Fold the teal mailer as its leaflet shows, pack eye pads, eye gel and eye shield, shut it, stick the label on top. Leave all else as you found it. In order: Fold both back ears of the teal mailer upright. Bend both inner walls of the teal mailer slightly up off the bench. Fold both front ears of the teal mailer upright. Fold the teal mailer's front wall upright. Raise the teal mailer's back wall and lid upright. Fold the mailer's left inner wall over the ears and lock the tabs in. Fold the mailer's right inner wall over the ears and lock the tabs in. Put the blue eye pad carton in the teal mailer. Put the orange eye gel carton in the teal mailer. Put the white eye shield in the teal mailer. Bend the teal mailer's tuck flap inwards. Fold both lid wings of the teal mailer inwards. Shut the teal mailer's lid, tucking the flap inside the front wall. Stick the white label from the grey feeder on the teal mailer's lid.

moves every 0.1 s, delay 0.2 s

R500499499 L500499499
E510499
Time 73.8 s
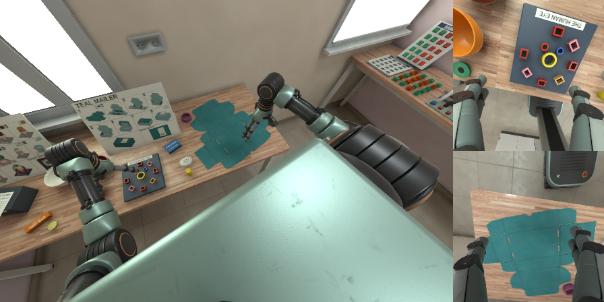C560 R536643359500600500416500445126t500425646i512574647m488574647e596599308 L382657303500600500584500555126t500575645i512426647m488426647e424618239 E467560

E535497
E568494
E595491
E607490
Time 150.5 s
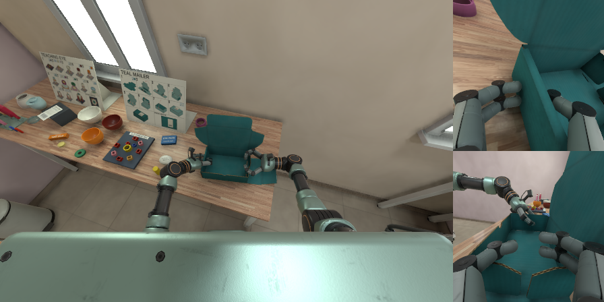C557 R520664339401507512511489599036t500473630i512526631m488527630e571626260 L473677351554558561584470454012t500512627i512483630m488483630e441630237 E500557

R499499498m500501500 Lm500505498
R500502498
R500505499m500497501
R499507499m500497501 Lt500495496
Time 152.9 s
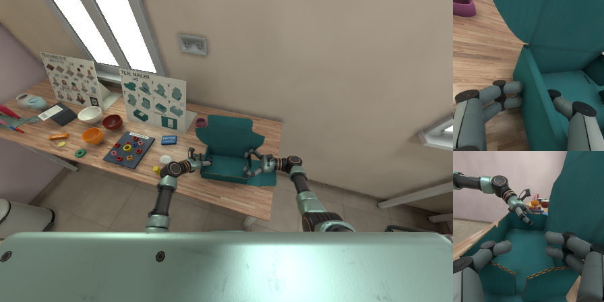C557 R520665339401507513512489599044t500469630i512529630m488532630e570626261 L474677352554558561583470454011t500512627i512484630m488483629e441630238 E500557

Rt500473514i500530515m500527514 L499507500t500496498m500504499
R499508496t500470509i500522509 L499510499t500495498i500505499
R497508494499502501500t500475502i500512503m500515503 L500511499i500505498
R494507493499503501500t500480498i500505501m500513501 L500511499t500495498i500505498m500504499
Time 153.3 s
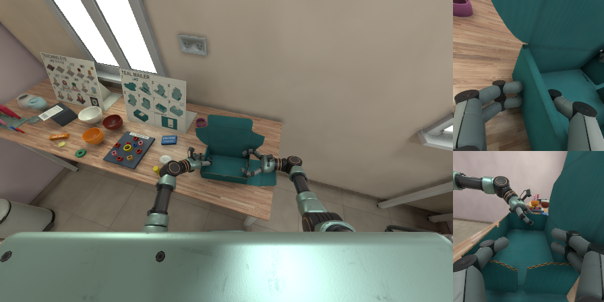C557 R520665340401507513512490599084t500452645i512554645m488552645e570626262 L473678352556558559582470452012t500513628i512484630m488484629e440631240 E500557

R494504496499503501500t500485496m500512500
R494503500499501500500t500491496
R495502501498500498500t500504500i500498500m500497500 L500510499
R495502502497500494500t500512503i500494501m500491501
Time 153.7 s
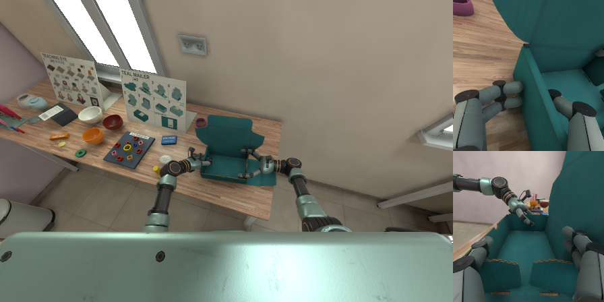C557 R518665339402507516516492598117t500431645i512562647m488567647e569627258 L473678353555558560583470453011t500512628i512484629m488484629e440631240 E500557

R493502503495501490500t500518503i500490501m500487501
R492501503493501487500t500520503i500487502m500484502
R492501503492501485500t500513501i500491501m500489501
R493503503493501484500t500490498i500509498m500507498
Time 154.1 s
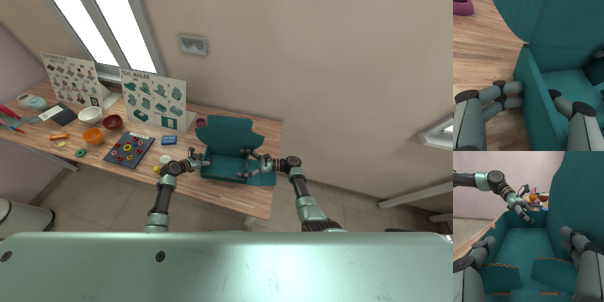C557 R517665339403519516516495599096t500444647i512555648m488559648e568628255 L473678352555558560583470453011t500512628i512484629m488484629e440631240 E500557

R493505503495500483500i500513498m500512497
R493507503496500482500m500513497
R492508503496500483500m500511498
R492509504497500484500m500511498
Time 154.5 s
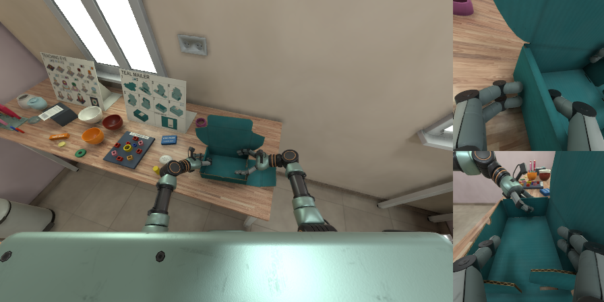C557 R514667340411544514516500599102t500440646i512559647m488557647e563629253 L473678352555558559583470452011t500512628i512484629m488484629e440631240 E500557

R494507504498500487500
R496505504498500490500
R497503503m500507497
hold
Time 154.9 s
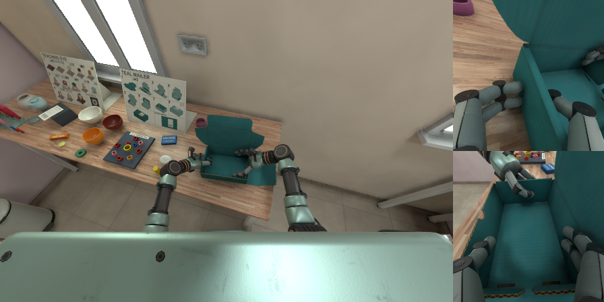C557 R512671340422561513517500599107t500437645i512562647m488562647e557629254 L473678353555559559583470453011t500512628i512484629m488484629e441631240 E500557

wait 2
L500512498t500494497i500506498m500506498
L499514498i500507498
Rm500506499 L499515498
L500517498
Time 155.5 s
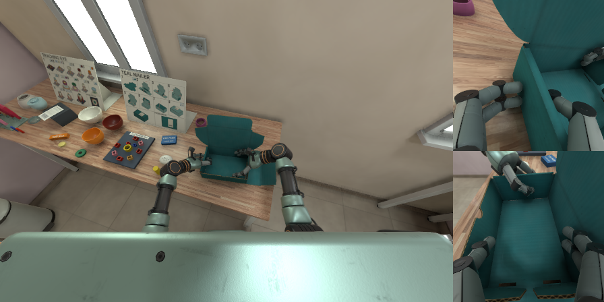C557 R512671340424564513517500599108t500437645i512562647m488563646e556629254 L473678353555558560583470453011t500512628i512484629m488484629e440631240 E500557

L500518498
hold
Rm500504499 L500519498
Rm500503499
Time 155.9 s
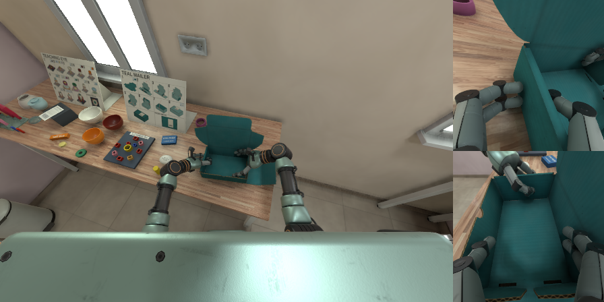C557 R511671340424564513517500599109t500437645i512562647m488564646e556629255 L473678354554559560583470454011t500512628i512485629m488485629e440631241 E500557

hold
Rm500503499
Rm500502499
hold
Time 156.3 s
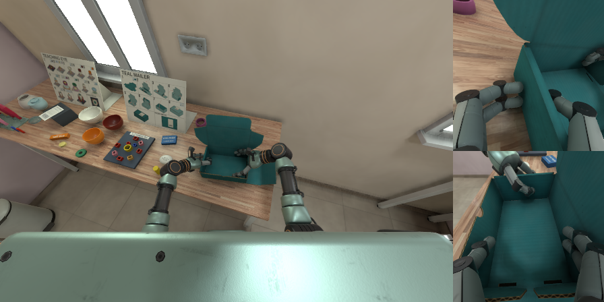C557 R511671340424564513517500599109t500437645i512562647m488564646e556629255 L473679354554559560583470454010t500513627i512485629m488485629e440631241 E500557

Rt500504500i500496500m500497500 Lt500495498i500504499m500503499
Rt500512500i500488500m500488500 L500519497503503498500t500498500i500502500m500501500
Ri500488500m500488500 L500520497t500499500i500501500m500501500
Rt500508500i500495500m500489500 L500520496t500499500m500500501
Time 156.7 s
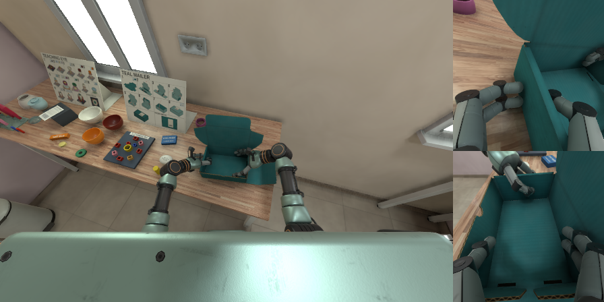C557 R512671341424564513517500599100t500441645i512558647m488559647e556629255 L472679353554559560583470454011t500513628i512485629m488485629e440631241 E500557

Rt500505500i500495500m500495500 L500521497503503498500t500499499m500500501
Rt500496500m500497500 Lm500500499
Rt500507501i500487500m500490500 L500520497m500500499
Rt500521499i500480499m500480499 Lm500502499
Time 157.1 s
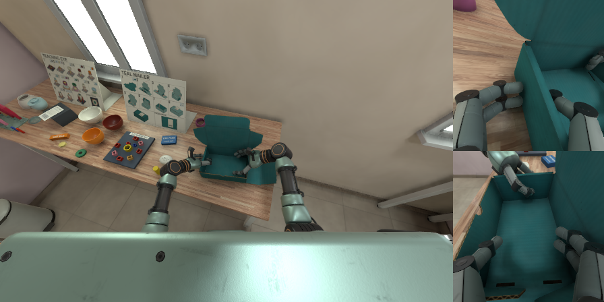C557 R511671341424564513517500599083t500449646i512549646m488549646e556629255 L472679353554560559584469455012t500514628i512485629m488485629e440631242 E500557

Rt500529497i500479498m500478498 Lt500497499
Rt500495499i500508500m500508500 Lm500501500
Rm500519501 Lt500496499
Rm500522501
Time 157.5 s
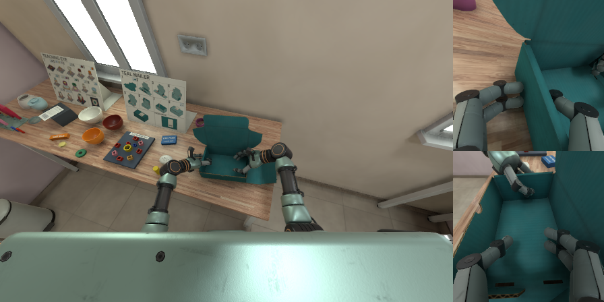C557 R512671341424564513517500599047t500468645i512532646m488532646e556629255 L472679353554560558584469455012t500514628i512485629m488486628e440631242 E500557

Rt500493500m500514499 Lt500496499
Rm500508499 Lt500496499m500501501
Rm500504499
Ri500501500m500501499 Lt500496499
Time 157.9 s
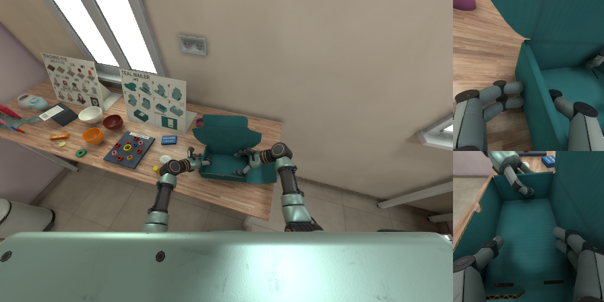C557 R512671341424564513517500599083t500451645i512547646m488555646e556629255 L472679353554560558583469455011t500514628i512485629m488486629e440631242 E500557

Rm500498500 Lt500495499
Rt500504500i500498500m500497501 Lm500502500
Rt500508500i500494500m500493501
Rt500513499i500490500m500489501
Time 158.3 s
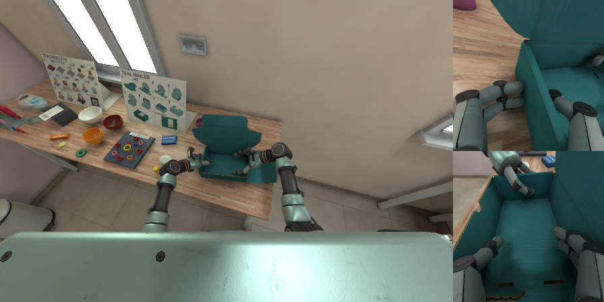C557 R512671341424564513517500599082t500452645i512547646m488554646e556629255 L472679353554560558584469455010t500513628i512485629m488486629e440631242 E500557

Rt500514499i500489500m500488501 Lt500496498m500502499
Rt500506499i500495500m500493500
Rt500498500i500501500
R499501502t500499498i500498496 Lt500498498i500499500m500500499
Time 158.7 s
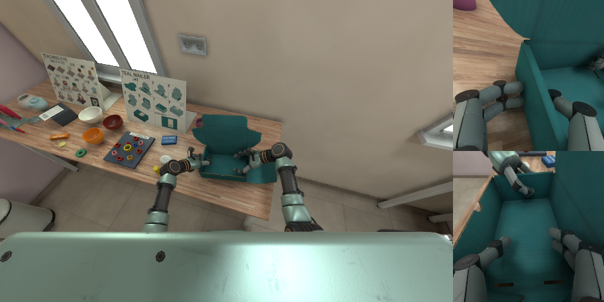C557 R512671341424564513517500599057t500466645i512537646m488543647e556629255 L472679353554560559584469455010t500513628i512485629m488486629e440631242 E500557

R499495502t500510496i500491495m500492500 L502517497505503498500t500499498i500498500m500499499
R501486502500500501500t500522492i500483493m500484498 L503514497t500500498i500497500
R505476502497502502500t500521490i500484493m500481497 L503510497t500500499m500499500
R511469501494505503500 L504507497m500499500
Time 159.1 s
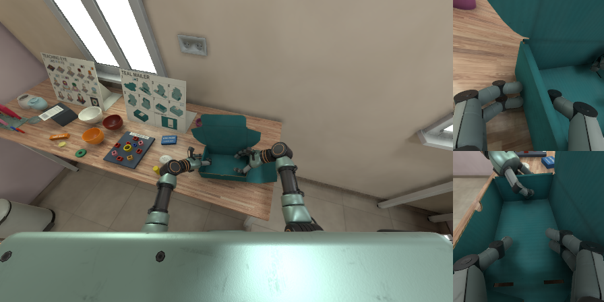C557 R512668340424563513517500599041t500474641i512529642m488535647e556629254 L472680353554561558583469455012t500513627i512483629m488485628e440631241 E500557

R521471501485512502500t500504495i500496496 L505506497t500501500i500501500
R530479500477519501500t500475504i500510493m500517498 L505505497i500502500
R534485500473524502500t500478500m500510487 L504505497t500501501i500503500
R534488500472526502500t500488495m500505487 Lt500501501
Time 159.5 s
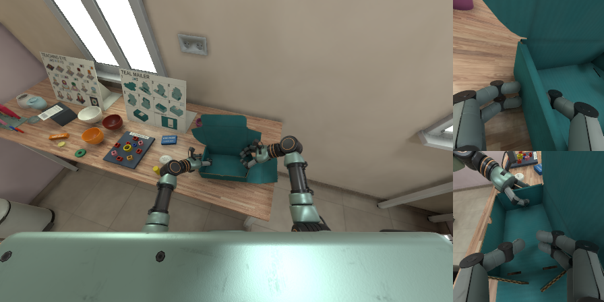C557 R520657340424564513532520592025t500481635i512521635m488526644e565629254 L474679352555560558583469453014t500514626i512481629m488483629e441630240 E500557

R528496503476529504500t500503496i500501498m500503501 Lt500501501i500504499m500501500
R520503506481531506500t500510502i500493497m500498507 Li500504499
R515509506483533507500t500513502i500487495m500490504 Li500504499
R513510506485534507500t500512500m500485497 Lm500502500
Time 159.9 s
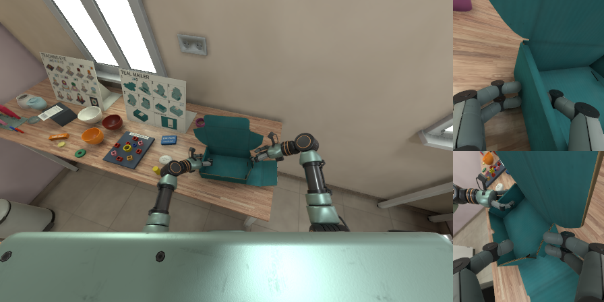C557 R532655341427565521562550560041t500472633i512526630m488534639e576627251 L474679352555559559583469453016t500515627i512482630m488483629e441630239 E500557

R510509505488529506500t500490500i500508502m500502492 Li500505498
R507507504492521504500t500488496i500512504m500506493
R503503503496510502500m500507494
R500501501
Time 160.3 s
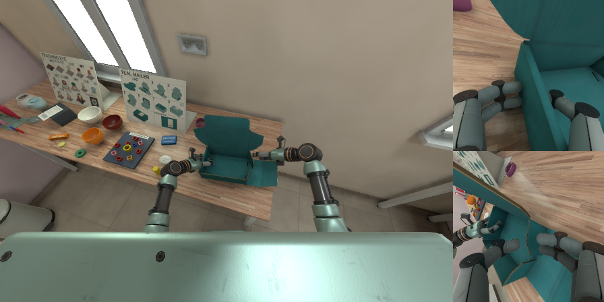C557 R537658344433564538574564521037t500472633i512525629m488527634e578628243 L474679352556559559583469453015t500516627i512483630m488484629e441630240 E500557

hold
R499499500500500500500 L499500500500500500500t500500501
Li500505498
L501500500i500504498
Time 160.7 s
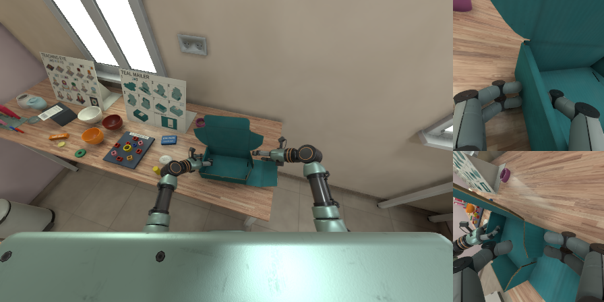C557 R537659345434564539574565518044t500469630i512530630m488530631e578628243 L473679352555561558583469454014t500516628i512484629m488484629e441630240 E500557

Li500502499m500499500
R500500498 Li500498500
Lt500499499
L500503498503501499500i500497501
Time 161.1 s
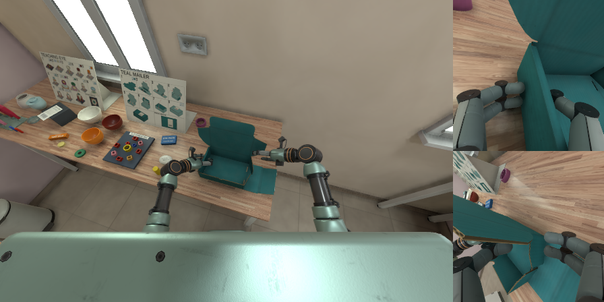C557 R537658344434564539574565519044t500469630i512530630m488530630e578628243 L474679352555560558583469453013t500516629i512486628m488484629e441630239 E500557

R500501499 L500505497505501498500i500498501
R500501499500501500500 L499506497505501498500
Lm500501500
hold
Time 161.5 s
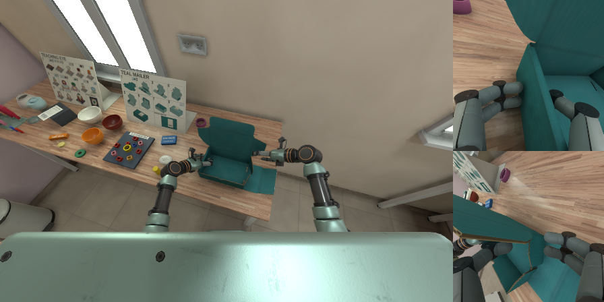C557 R538659344434564539574565518044t500469630i512530630m488530630e578628243 L474679352557557560582469452014t500515628i512484629m488483629e440630239 E500557

hold
hold
hold
R499499499
R499498498 Lt500501500
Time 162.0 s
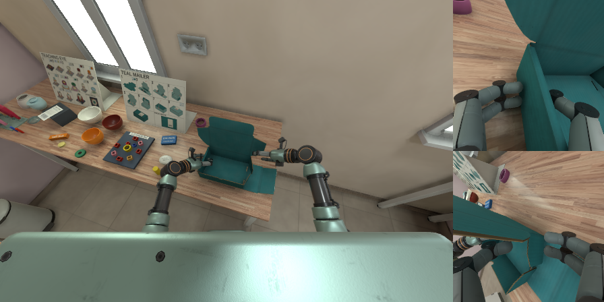C557 R537659345434564539574565518044t500469630i512530630m488530630e578628243 L474679352556558559582469452014t500515627i512484629m488484629e440630240 E500557

R499498497
hold
hold
Lt500499500
hold
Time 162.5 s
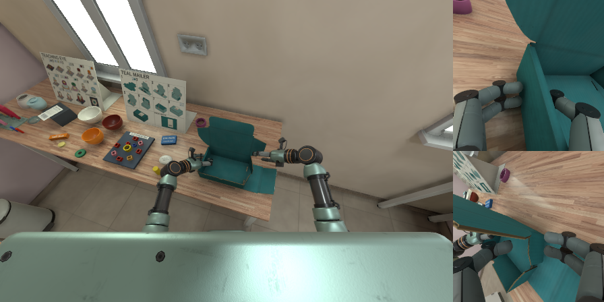C557 R537659344434564539574565518044t500469630i512530630m488530630e578628242 L474679352556558559582469452015t500516628i512484629m488484629e440630240 E500557

hold
L499507496503500499500 B500502498
B500504496
R499499500 B499505494
L499506496504500498500 B499506492
L499506496504499498500 B499508491
L500506496504498499500 B499510489
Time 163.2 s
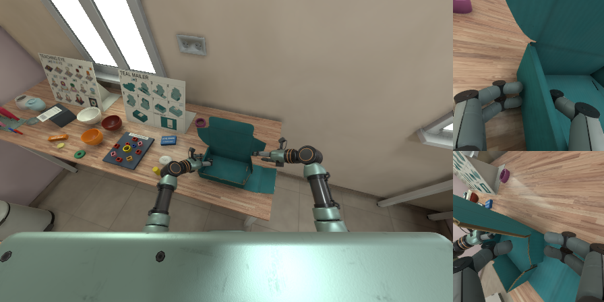C557 R538659344434564539574565518044t500469630i512530630m488530630e578628242 L473679352555558560583469453014t500516628i512484629m488484629e440630239 E500557

L499506496503498499500 B499511487
L499506495503498498500 B499512486
L500506495504498498500 B498513485
L500506496504497499500 B498514484
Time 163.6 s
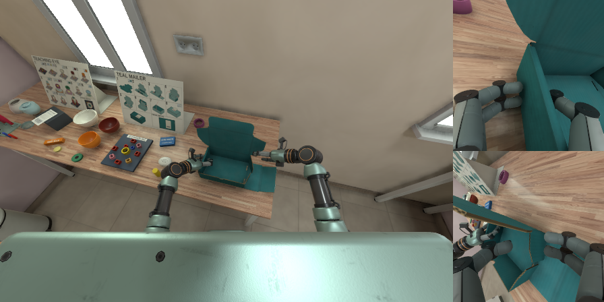C557 R538659344434564539574565518044t500469630i512530630m488530630e578628242 L473679352553558562585470456014t500516628i512484629m488484629e441630238 E500557

L499507495503497499500 B498515483
L499507495503497499500t500499501 B499516482
L499506495504497499500 B499516481
L500506495504497499500 B498517481
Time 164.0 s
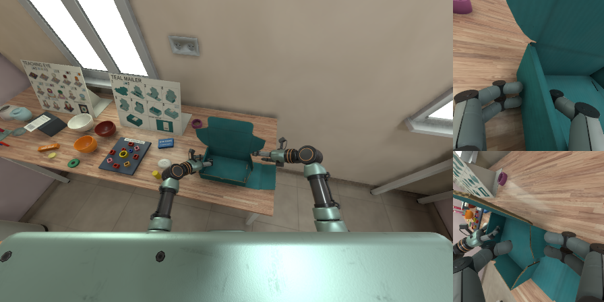C557 R537659344434564539574565518044t500469630i512530630m488530630e577628242 L473679351550558564587469460014t500515628i512484629m488484629e442630236 E500557

L500506495504497499500 B498517481
L500506495504497499500 B498517480
L500507495503497499500 B499517480
L500507495503497499500t500501500 B498517481
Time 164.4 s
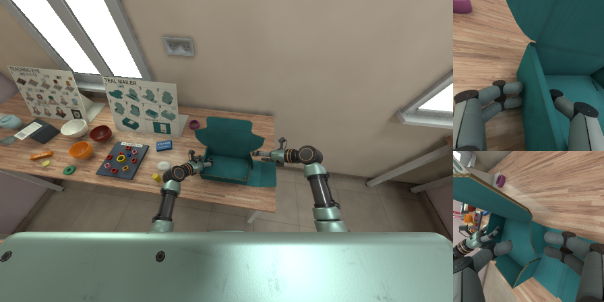C557 R538659344434564539574565518044t500469630i512530630m488530630e577628241 L473679351546558567589470465014t500515629i512484629m488483629e444630234 E500557

L500506495504497499500 B498516482
L500506496504497499500 B498515482
L500506495504498499500 B499514483
L501506495504498499500 B499514484
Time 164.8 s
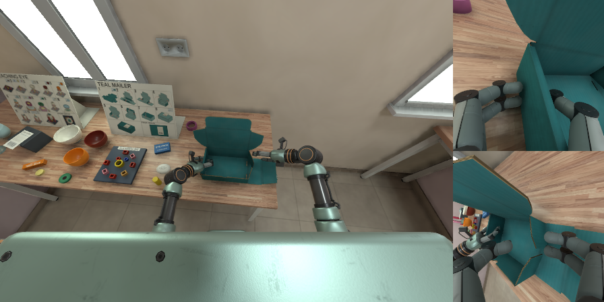C557 R538659344434564539574565518044t500469630i512530630m488530630e578628241 L472679350543558570590469470015t500516629i512484629m488483629e447630232 E500557

L501507496504498500500t500499499 B499513485
L500507496503498500500 B498512487
L501507496503498500500 B498511488
L501506496504499499500 B499509490
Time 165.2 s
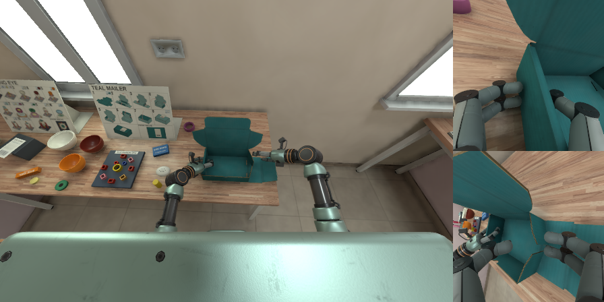C557 R538659344434564539574565518044t500469630i512530630m488530630e578628242 L472679349539558571592470474015t500516628i512484629m488483629e449630230 E500557

L500506496504499499500 B500507491
B500506493
L501506497504500500500 B499504495
B499503497
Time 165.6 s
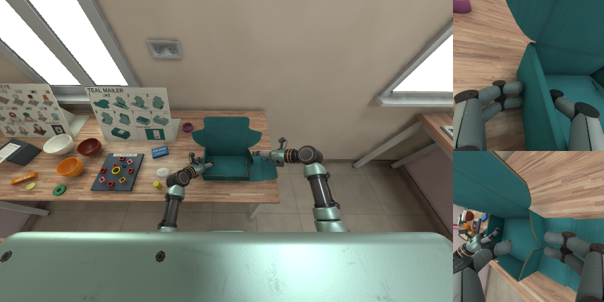C557 R538659344434564539574565518044t500469630i512530630m488530630e578628242 L472679349537558572592469477015t500516628i512484629m488483629e450629229 E500557

hold
hold
Lm500501499
hold
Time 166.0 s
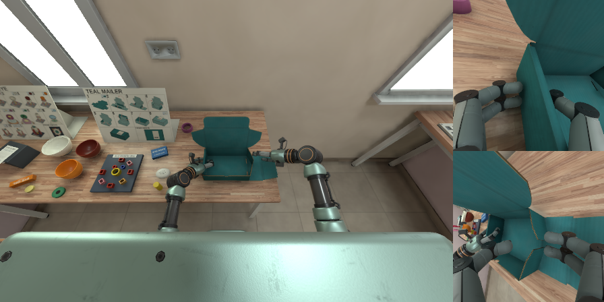C557 R538659344434564539574565518044t500469630i512530630m488530630e578628242 L472679349537558573593469478015t500516628i512484629m488483629e450629229 E500557

hold
R496504499497498499500 L500500499500504500500
R493511499494496499500 L500501499501508500500
R489519499490494498500 L500501500504511499500
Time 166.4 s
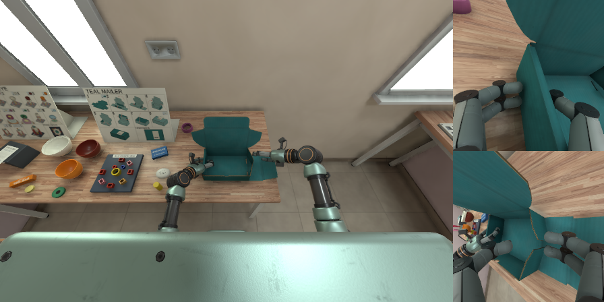C557 R537659344434565538574565518044t500469630i512530630m488530630e578628243 L472679349538560571592469477015t500516628i512484629m488483629e450629230 E500557

R486524498487493498500 L500502498504510499500
R483522496487493498500 L501504498503507499500
R480517495488494498500 L502506497m500501500
R479509495491497499500 L502507497
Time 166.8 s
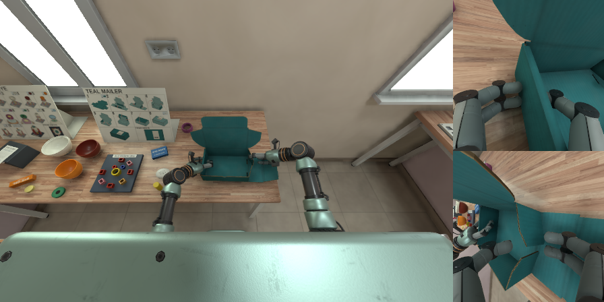C557 R532669342433571520574566514044t500469630i512530630m488530630e570628251 L473679349547558567588469465015t500515628i512483629m488484628e445630232 E500557

R477504496493499501500 Li500501500
R477500498
R478499499499500502500
R487499499499500501500
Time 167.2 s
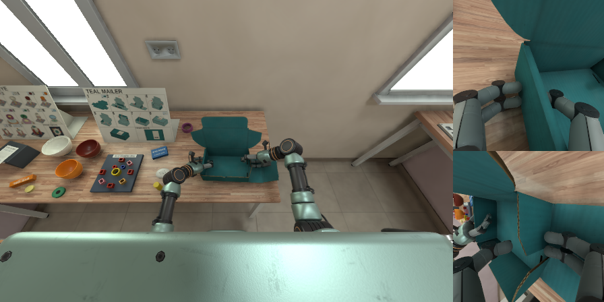C557 R522671341432573511573567509044t500469630i512530630m488530630e561628256 L473679349547558567588469465015t500515628i512483629m488483629e445630232 E500557

R498500500498500499500 Li500502499
R507500501498500497500 Lt500500501
R512500501498500496500
R512499501499500496500
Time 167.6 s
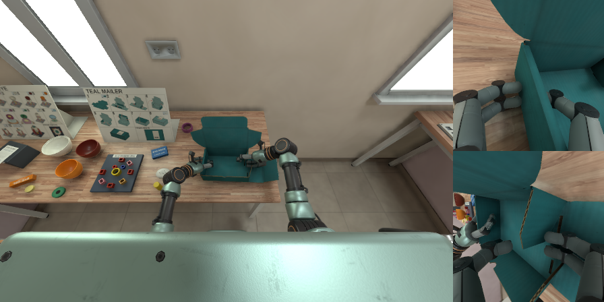C557 R521671341433573509574567508044t500469630i512530630m488530630e560628256 L473679349547558566588469465015t500516628i512483629m488483629e445630232 E500557

R508499500499500497500
Li500503499
Lm500502500
Lt500499499
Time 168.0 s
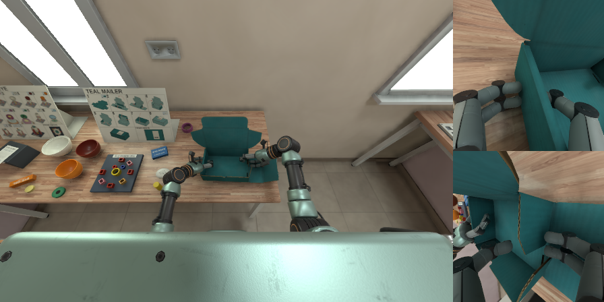C557 R524671341436576508577564507044t500469630i512530630m488530630e561628257 L473679349547559566589469465015t500516629i512483629m488483629e445630232 E500557

hold
R501499500500501500500
R509498498500504502500 L503506498503505499500i500503499
R516497495500506503500 L504506498503509499500
R513496485499505505500 L504506498
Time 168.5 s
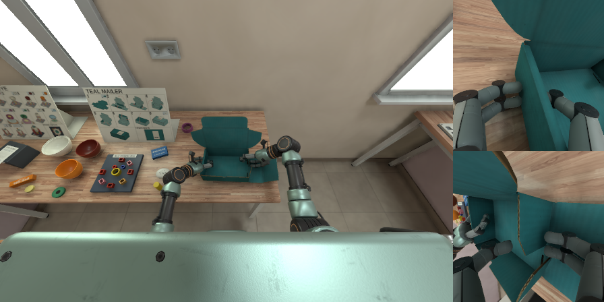C557 R525671341436576509577564506044t500469630i512530630m488530630e563628256 L473679349547559566588469465015t500515628i512483629m488484629e445630233 E500557

R505497476498503505500 L504506498503504499500
R500498475498501504500
R499499481498500503500 Li500503499
R499500490
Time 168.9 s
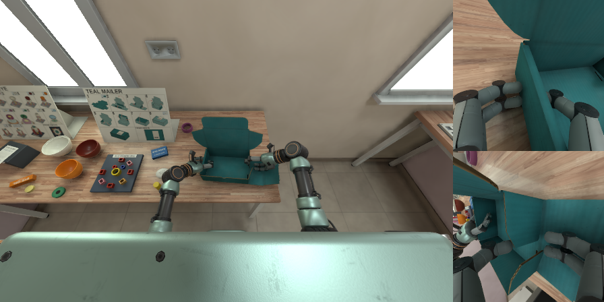C557 R529670334432572512573569500044t500469630i512530630m488530630e569629247 L474679349551559563586469459014t500515628i512484629m488484629e444630234 E500557

R499500497
hold
Lm500500499
hold
hold
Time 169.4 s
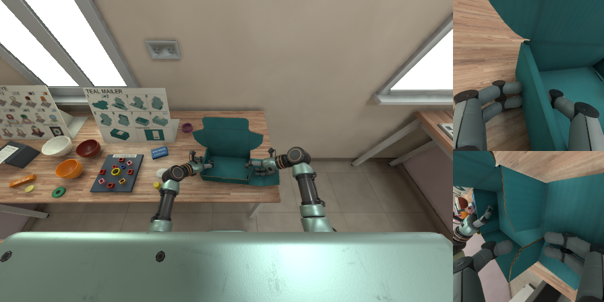C557 R529670330430571511571570499044t500469630i512530630m488530630e569629245 L474679349551559562586469458014t500515628i512484629m488484628e444630234 E500557

R500500501 Lm500499501
Lt500500501m500499501
hold
Li500504499
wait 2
R500500501500499500500 L500506498503500500500
R500500503500498500500 L500506498503499500500
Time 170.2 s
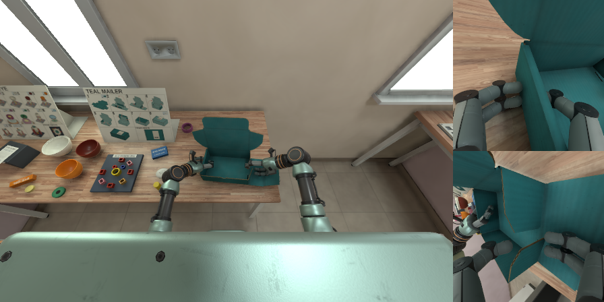C557 R529670331430571511571570499044t500469630i512530630m488530630e569629245 L474679349551559563586469458015t500516629i512484629m488484629e444630234 E500557

R499499506500497500500 L498506499503497501500t500500499i500503498
R498499508500496500500 L496506499503495502500
R498500509500495500500 L496506499503493503500i500500499
R498500509500495500500 L496506499503493503500i500498501
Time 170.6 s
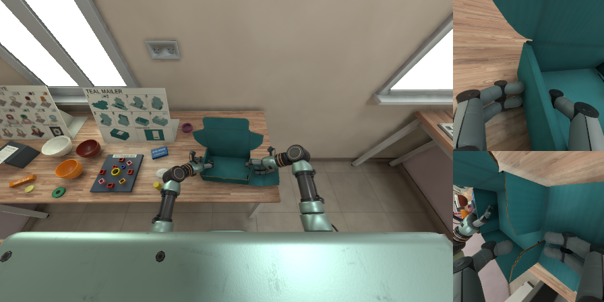C557 R529670333430571508571570502044t500469630i512530630m488530630e569629249 L473679349546560565589472463013t500516628i512487628m488484629e446630233 E500557

R498499507500496500500 L496506499503495503500i500497501
R498499504 L497505499503497502500
R498500501500499500500 L498505499
Lt500497499
